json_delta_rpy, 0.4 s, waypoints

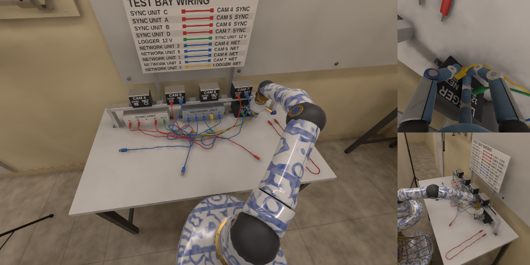R 677 -284 847, 31 -12 -94, -20 96 -18, 9, tips 0 -15 147, 10 8 145, -3 9 144. Base. Head -8 50. Camera 15 140 1525, 64 -9 -76, -14 -99 0

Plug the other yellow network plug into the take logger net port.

{"arm": {"position": {"x": 9.8, "y": 0.5, "z": 1.7}, "rotation": {"roll": 0.0, "pitch": -0.6, "yaw": 0.2}, "grip": 0.09, "thumb": {"thumb_x": 0.0, "thumb_y": 24.4, "thumb_z": -14.7}, "index": {"index_x": -24.7, "index_y": -16.2, "index_z": -19.1}, "middle": {"middle_x": 18.3, "middle_y": -17.9, "middle_z": -17.1}}}
